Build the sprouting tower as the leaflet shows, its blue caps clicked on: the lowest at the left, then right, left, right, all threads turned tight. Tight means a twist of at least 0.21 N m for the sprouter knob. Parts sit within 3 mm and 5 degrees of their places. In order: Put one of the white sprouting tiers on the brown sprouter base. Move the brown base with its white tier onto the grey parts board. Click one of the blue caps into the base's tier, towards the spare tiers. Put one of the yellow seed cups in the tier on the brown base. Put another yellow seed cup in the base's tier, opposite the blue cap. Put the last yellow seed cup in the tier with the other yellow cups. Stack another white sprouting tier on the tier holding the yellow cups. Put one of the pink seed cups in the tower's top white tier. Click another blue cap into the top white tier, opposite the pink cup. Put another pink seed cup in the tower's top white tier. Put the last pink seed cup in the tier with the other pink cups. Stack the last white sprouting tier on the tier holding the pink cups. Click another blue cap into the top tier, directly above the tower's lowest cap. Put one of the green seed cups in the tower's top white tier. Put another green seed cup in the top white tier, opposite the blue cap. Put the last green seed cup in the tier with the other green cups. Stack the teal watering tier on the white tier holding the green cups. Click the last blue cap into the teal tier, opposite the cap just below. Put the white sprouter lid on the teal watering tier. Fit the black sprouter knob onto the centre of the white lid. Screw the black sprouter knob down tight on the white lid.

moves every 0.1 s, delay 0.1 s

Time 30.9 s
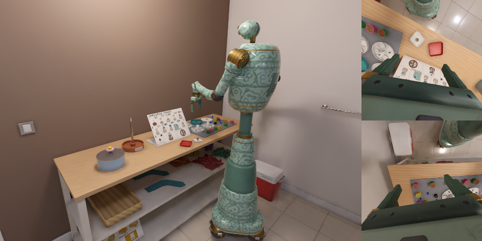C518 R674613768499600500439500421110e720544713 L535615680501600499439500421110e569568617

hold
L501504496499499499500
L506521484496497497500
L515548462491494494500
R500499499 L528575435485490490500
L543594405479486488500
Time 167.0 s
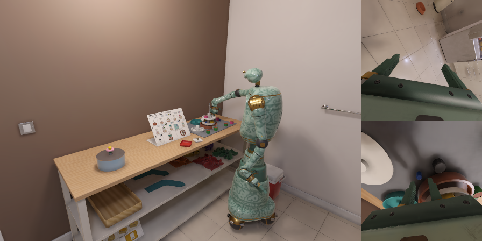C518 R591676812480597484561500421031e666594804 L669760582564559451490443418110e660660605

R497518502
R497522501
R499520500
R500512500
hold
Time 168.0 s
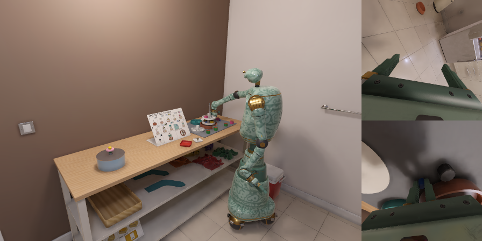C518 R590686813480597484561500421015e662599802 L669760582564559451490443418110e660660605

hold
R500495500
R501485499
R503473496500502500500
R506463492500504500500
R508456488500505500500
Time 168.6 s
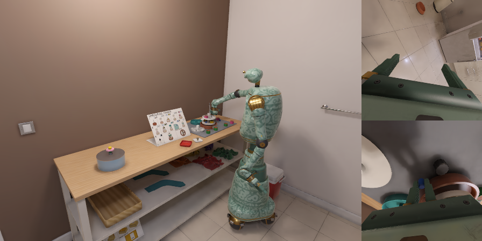C518 R591676811479597485559500419015e668594804 L669760582564559451490443418110e660660605

R509451485500506500500e524477506
R508451480499507500500e523479504
R505455475499508500500e517483503
R498466471500509499500 Le502501500
R490481468500509499500
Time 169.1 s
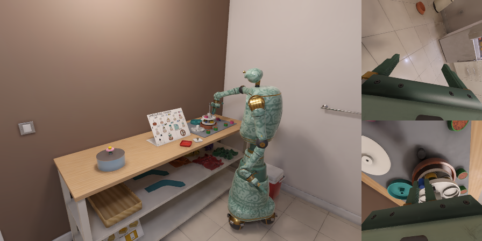C518 R594653799477597488547501412015e677584806 L669760582564559451490443418110e660660605

R485491471500508500500
R485499477499506500500
R490500486499503500500
hold
hold
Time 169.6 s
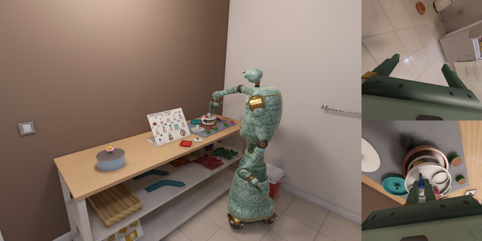C518 R588651789476597490539500408015e671583805 L669760582564559451490443418110e660660605

hold
R499508500
R497515500
R498518500
R500516501
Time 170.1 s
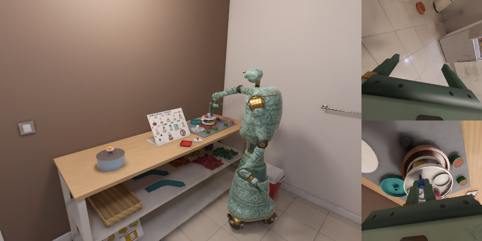C518 R587656790476597490539500408015e670585805 L669760582564559451490443418110e660660605

R501513500
R500509500
R500507499
R501509500
R501511500
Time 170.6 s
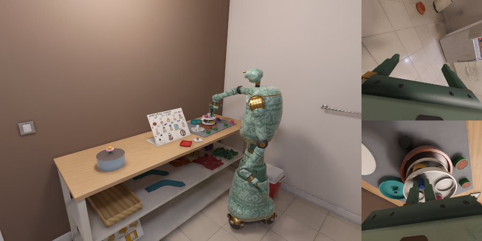C518 R587659790475596490539500408015e669586805 L669760582564560451490443418110e660660605

R501513500
R501513500
hold
hold
R501505500
R501500500500500498510
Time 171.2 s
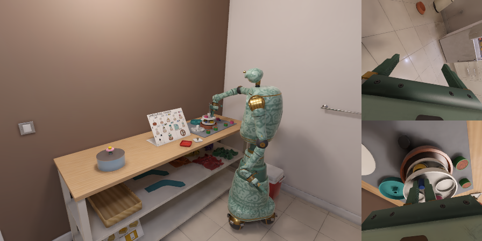C518 R587660790475596490539500408015e669586805 L669760582564560451490443418110e660660605

R501499500
R500498499
hold
R500497500
R500488500
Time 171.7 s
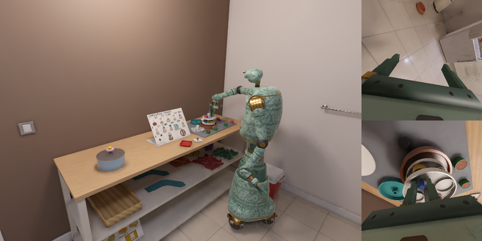C518 R588659790477597490539500408025e669586805 L669760582564559451490443418110e660660605

R504480501
R519482505500498501500
R535490511500495502535
R548499515499494502500
R553507517498494502500
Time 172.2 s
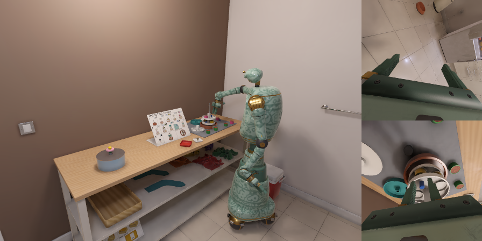C518 R598652793475596489543501410046e679584806 L669760582564559451490443418110e660660605

R554512516498494501500
R554514516499495501500
R553516516499495501500
R552518516499495501500
R551520516499495501500
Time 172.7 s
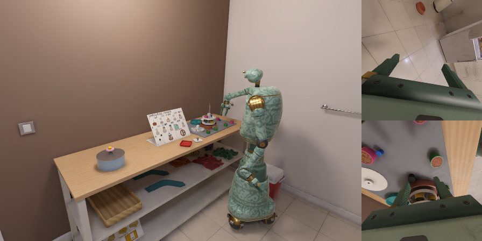C518 R626660801473595484552500414060e707585802 L669760582564559451490443418110e660660605

R550521515499494501500e535502485
R546521514499494501500
R540520512499495501500
R530516509499496500500
R521512506
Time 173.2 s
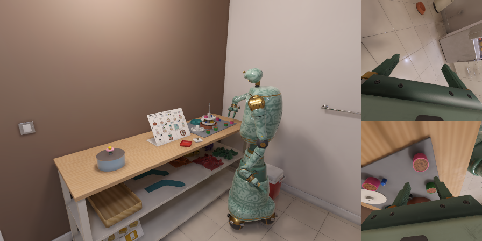C518 R651671809473594480560500420060e724586794 L669760582564560451490443418110e660660605

R510507503500499500500
R503502501
hold
hold
R499511500
R499521501
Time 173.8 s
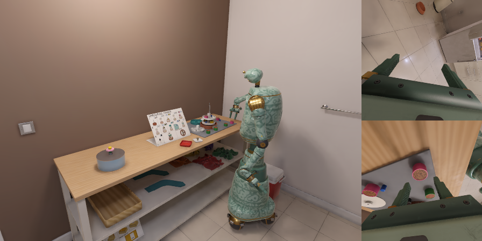C518 R654673810473594479561500421060e725586793 L669760582564559451490443418110e660660605

R499525501
R499521500
R500512500
R500504500
hold
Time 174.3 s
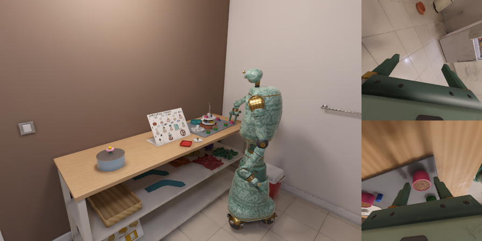C518 R653683810473594479561500421060e719587797 L669760582564559451490443418110e660660605

hold
R500499500500500500480
hold
hold
hold
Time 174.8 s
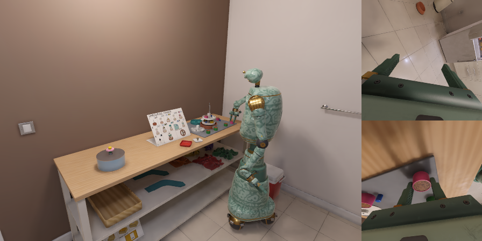C518 R653683810473594479561500421043e719587797 L669760582564559451490443418110e660660605

R499495499
R496487497500501500497e508500497
R490481493500504500497e508499497
R481479487500508500500e504499498
R474479483500511500500
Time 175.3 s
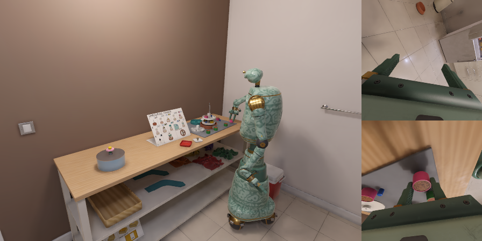C518 R649677807472594481556500417043e722586795 L669760582564559451490443418110e660660605

R470478481500513500500
R469477481500513500500
R469477482500514500500
R469477482500514501500
R469478483500515501500
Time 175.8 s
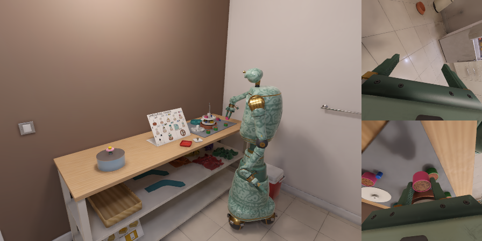C518 R633665798468594489534500406043e717585798 L669760582564559451490443418110e660660605

R470479484500515500500
R470479484500514500500
R469479484500515501500
R467479483500516501500
R467481483500516500500
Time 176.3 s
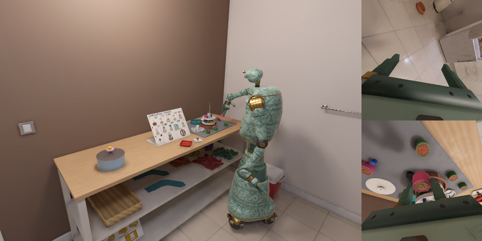C518 R617654789466594498507501400043e704585803 L669760582564559451490443418110e660660605

R467482483500516500500
R466484483499516501500
R463485481499517501500e453495505
R462490480500518500500e447494502
R462495481500517500500e445495497
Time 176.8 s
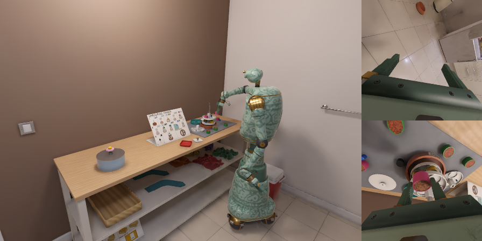C518 R599646781466594507480500402043e686584806 L669760582564559451490443418110e660660605

R467502483500514501500e454496495
R476507487500509501500e465498494
R486508492500505500500e479501496
Re492503498
R499500499
